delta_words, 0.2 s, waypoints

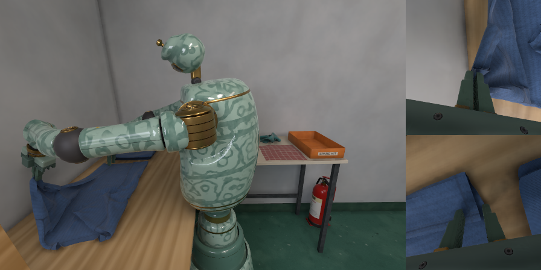R -619 530 1134, -23 97 4, 21 1 98, 29. L -661 357 662, -44 89 12, 83 46 -31, 4. Base. Camera 1357, -1 31 95, 100 4 0

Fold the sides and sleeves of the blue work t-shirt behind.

R right 0 tipaway 0 close 6 L right 1 tipright 1 open 1 B500500500
